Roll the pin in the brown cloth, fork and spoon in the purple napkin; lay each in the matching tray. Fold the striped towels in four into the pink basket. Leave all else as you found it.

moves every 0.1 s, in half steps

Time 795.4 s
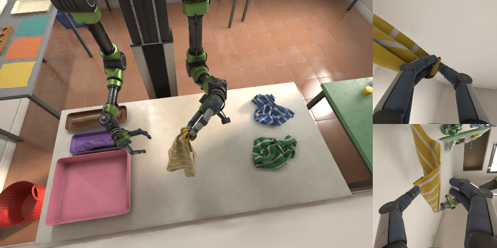C564 R449701322597500477523494597056t500463646i512536647m488536647e399680438 L504623302444502417534410475000t500505646i512495648m488492647e511681426

R503512510510524501500 L481504503502486525500
R503512508508524501500 L481504503503486523500
R503512508508522499500 L479506503503488523500
R503512510508522499500 L479504503505488523500
R503512510508520501500 L481504503505488523500
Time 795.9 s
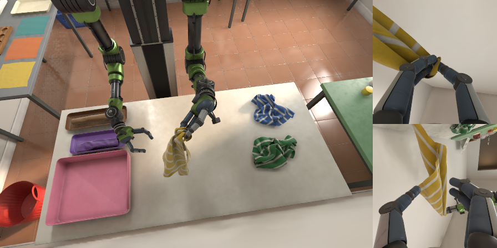C564 R450703323591503459541488590056t500463646i512536647m488536647e397679445 L500624302453494412553419477000t500505646i512495648m488492647e509681432

R503512510508520501500 L481504503505488523500
R503510510506520501500 L481502503505488523500
R503512510506518501500 L481504503505488523500
R503512510506518501500 L479504503505488521500
R503508508504518503500 L479504503507488521500
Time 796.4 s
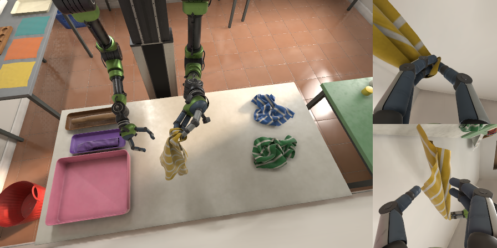C564 R450706325585506447553484583056t500463646i512536647m488536647e393677450 L496625302463491408568430479000t500505646i512495648m488492647e509682434

R504510511504518503500 L479504503507488521500
R504512511506518503500 L481504505507488521500
R503512510506516503500 L481504505507488521500
R503512510504516503500 L481502505507488521500
R503512510502516502500 L481502503507488521500
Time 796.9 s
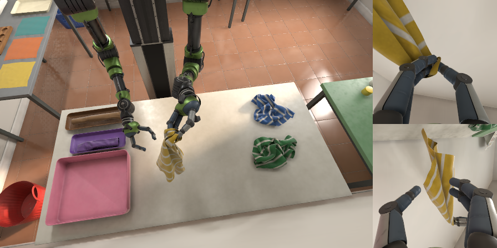C564 R451709326577510437564482575056t500463646i512536647m488536647e388676451 L492626303472491404580442483000t500505646i512495648m488492647e508682434

R504512511502516502500 L481504503507488521500
R505512509502516502500 L481504503507488521500
R503512508502516502500 L479502503509488522500
R503512508499516504500 L479502503509488522500
R504512511499516504500 L479502503509488522500
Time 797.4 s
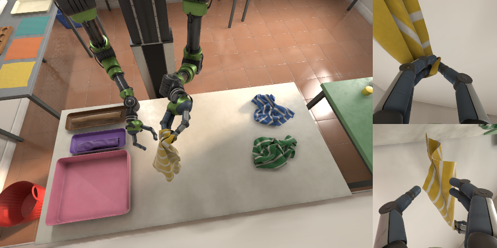C564 R451712328569512428572483567056t500463646i512536647m488536647e383676450 L488627303482493402589457487000t500505646i512495648m488492647e506681431

R504512511499516504500 L481504503509488522500
R504512511499516504500 L481502503511488524500
R505512509497516504500 L481502503511488524500
R505510509497516504500 L481502503511488524500
R505510509497516504500 L481502503511488522500
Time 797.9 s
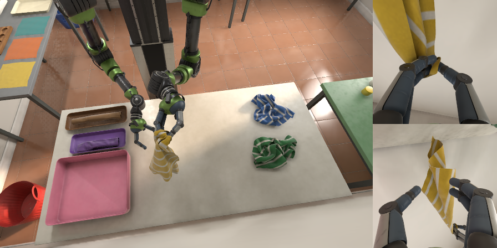C564 R452715329560513421580485558056t500463646i512536647m488536647e380677445 L484628303492498400596473493000t500506646i512495648m488492647e503681425

R505512509497516504500 L481502503511486522500
R504512511495516505500 L481502503513486522500
R504512511495516505500 L481500503513486524500
R504512511493516505500 L481502503515486524500
R505512509493516505500 L481500503515486524500
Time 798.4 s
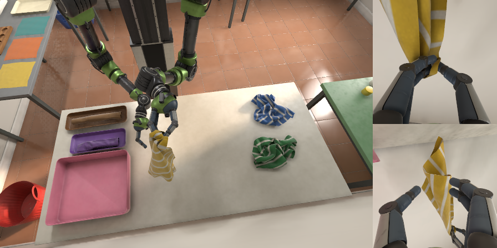C564 R452717330549512414587490548056t500463646i512536647m488536647e379678440 L481629303502506400599490501000t500506646i512495648m488492647e497679418

R505512509493516505500 L483502504515486524500
R505512509493518505500 L481502503515486524500
R505512509493518505500 L481502503517484525500
R505512509493518507500 L484500502517484523500
R505510509493518507500 L484500502515486520500
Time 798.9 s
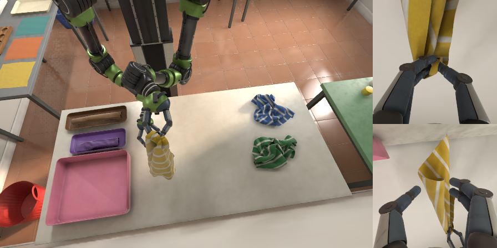C564 R453720332537509408593495537056t500463646i512536647m488536647e383680434 L477630303510519402599507512000t500506646i512495648m488492647e490675409

R505508507493516507500 L488500502514488518500
R503506507495512505500 L492498503510490514500
L495498503
R501500504
hold
